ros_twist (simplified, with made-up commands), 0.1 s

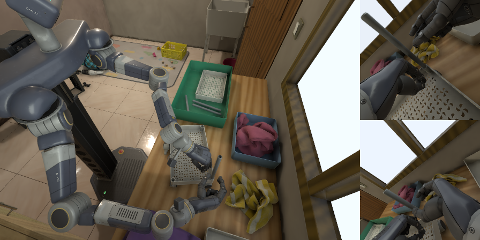R 649 -264 176, 23 96 -16, 97 -24 -5, 27, tips 15 26 125, 23 68 126, 7 68 125, -10 40 66, -22 40 59. L 611 -189 88, 13 -4 -99, -98 16 -13, 0, tips 15 -42 124, 23 -52 125, 7 -53 125, -10 -41 62, -22 -39 57. Base. Camera 547 -509 788, -7 64 -76, 99 12 1

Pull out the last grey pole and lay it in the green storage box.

right_twist: {linear: {x: 0.000, y: 0.000, z: 0.000}, angular: {x: 0.00, y: 0.00, z: 0.00}}
right_gripper: {position: 0.028}
right_thumb: {thumb_x: 0.000, thumb_y: 0.000, thumb_z: 0.000}
right_index: {index_x: 0.000, index_y: 0.000, index_z: 0.000}
right_middle: {middle_x: 0.000, middle_y: 0.000, middle_z: 0.000}
right_ring: {ring_x: 0.000, ring_y: 0.000, ring_z: 0.000}
right_little: {little_x: 0.000, little_y: 0.000, little_z: 0.000}
left_twist: {linear: {x: -0.002, y: -0.004, z: -0.045}, angular: {x: 0.00, y: 0.00, z: 0.00}}
left_gripper: {position: 0.000}
left_thumb: {thumb_x: 0.000, thumb_y: 0.000, thumb_z: 0.000}
left_index: {index_x: 0.000, index_y: 0.000, index_z: 0.000}
left_middle: {middle_x: 0.000, middle_y: 0.000, middle_z: 0.000}
left_ring: {ring_x: 0.000, ring_y: 0.000, ring_z: 0.000}
left_little: {little_x: 0.000, little_y: 0.000, little_z: 0.000}
cmd_vel: {linear: {x: 0.000, y: 0.000}, angular: {z: 0.00}}
